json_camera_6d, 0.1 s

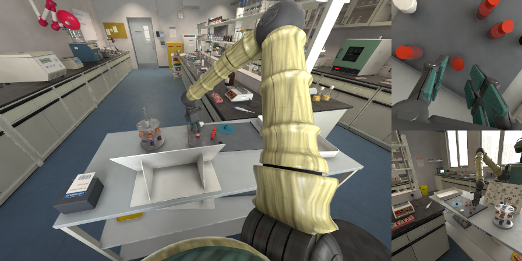R 1 -10 895, 19 74 64, 39 54 -74, 41. Base. Head -37 36. Camera 607, 0 -81 -59
{"arm": {"position": [0.001, -0.010, 0.895], "rotation": [0.902, -0.388, 0.189, 0.389, 0.543, -0.744], "gripper": 0.041}, "base": [0.000, 0.000, 0.000], "head": [-0.646, 0.627]}

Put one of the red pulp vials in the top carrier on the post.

{"arm": {"position": [0.000, -0.001, 0.903], "rotation": [0.902, -0.389, 0.187, 0.389, 0.543, -0.745], "gripper": 0.041}, "base": [0.000, 0.000, 0.000], "head": [-0.645, 0.627]}
